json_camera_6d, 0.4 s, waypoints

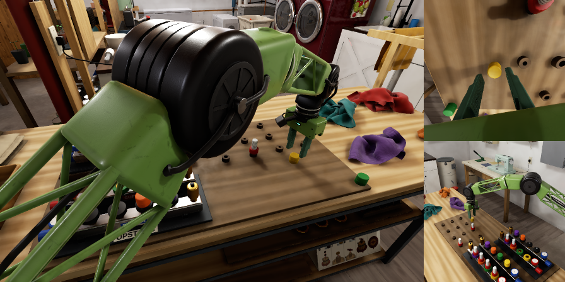R 272 34 723, 0 81 58, -50 -50 70, 44. Base. Camera 1367, 0 -81 -59
{"arm": {"position": [0.272, 0.034, 0.723], "rotation": [-0.864, 0.295, -0.408, -0.503, -0.501, 0.704], "gripper": 0.044}, "base": [0.000, 0.000, 0.000]}

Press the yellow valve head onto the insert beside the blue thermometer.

{"arm": {"position": [0.272, 0.049, 0.734], "rotation": [-0.864, 0.295, -0.407, -0.503, -0.501, 0.705], "gripper": 0.044}, "base": [0.000, 0.000, 0.000]}
